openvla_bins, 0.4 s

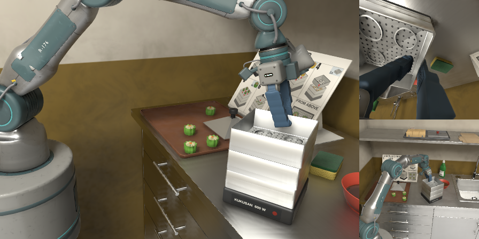R 249 6 752, 24 95 21, 52 -31 79, 15. Camera 446, 2 -93 -37

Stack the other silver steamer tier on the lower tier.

129 126 130 128 128 128 42
